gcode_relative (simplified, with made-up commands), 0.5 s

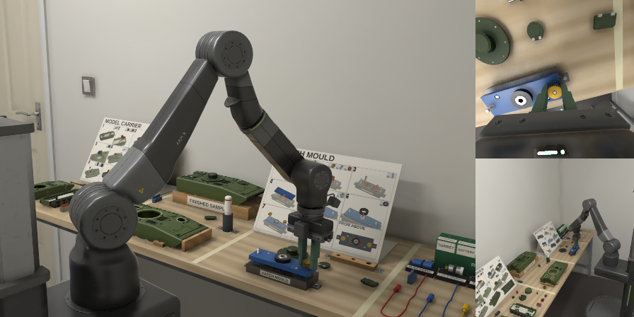R 511 -225 62, 0 -1 -100, -10 -100 1, 25. Base. Camera -489 -840 593, 74 64 -22, 66 -75 2

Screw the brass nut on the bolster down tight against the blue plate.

G91 G1 X0.0 Y0.0 Z0.0 A0.0 B0.0 C-0.5 S40.5
